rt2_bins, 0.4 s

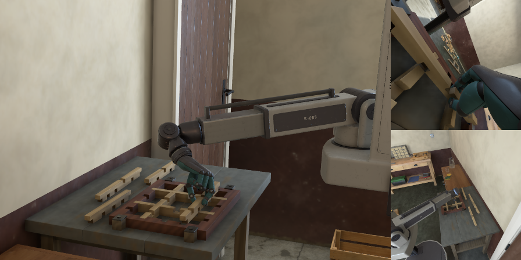R 442 460 44, -14 43 -89, -99 0 15, 13, tips 14 33 122, 23 61 123, 7 62 123, -8 28 64, -17 31 56. Base. Camera -90 1948 614, 34 -91 -22, -93 -36 3

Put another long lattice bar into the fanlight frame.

0 128 128 118 128 128 128 255 128 128 128 128 128 128 128 128 128 128 128 128 128 128 128 128 128 128
